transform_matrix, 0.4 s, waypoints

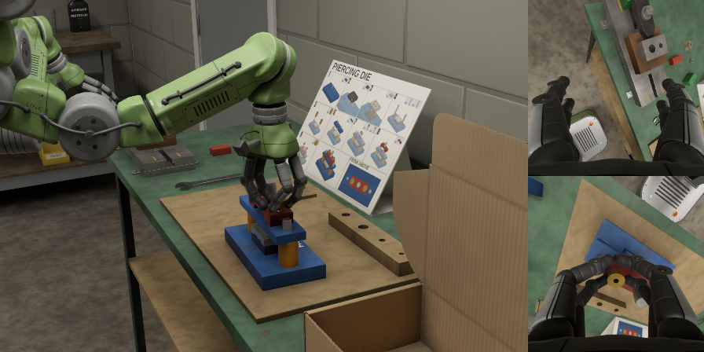R 471 -258 149, 0 0 -100, -50 87 0, 2, tips 18 -11 143, 18 8 142, -18 19 146, -18 -19 146. L 287 521 166, 44 21 -87, 86 -38 34, 126, tips 18 74 147, 18 -74 147, -18 -74 147, -18 74 147. Base. Camera 14 -1324 616, 36 87 -34, 92 -40 -4
right matrix: -0.869 -0.496 0.003 0.471 -0.496 0.869 -0.002 -0.258 -0.002 -0.004 -1.000 0.149; gripper: 0.002; thumb: 0.018 -0.011 0.143; index: 0.018 0.008 0.142; middle: -0.018 0.019 0.146; ring: -0.018 -0.019 0.146
left matrix: 0.261 0.857 0.444 0.287 0.899 -0.383 0.212 0.521 0.352 0.344 -0.871 0.166; gripper: 0.126; thumb: 0.018 0.074 0.147; index: 0.018 -0.074 0.147; middle: -0.018 -0.074 0.147; ring: -0.018 0.074 0.147
base: 0.000 0.000 0.000

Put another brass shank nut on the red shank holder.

right matrix: -0.866 -0.500 0.003 0.471 -0.500 0.866 -0.003 -0.259 -0.001 -0.004 -1.000 0.151; gripper: 0.036; thumb: 0.018 -0.026 0.147; index: 0.018 0.026 0.147; middle: -0.018 0.027 0.147; ring: -0.018 -0.027 0.147
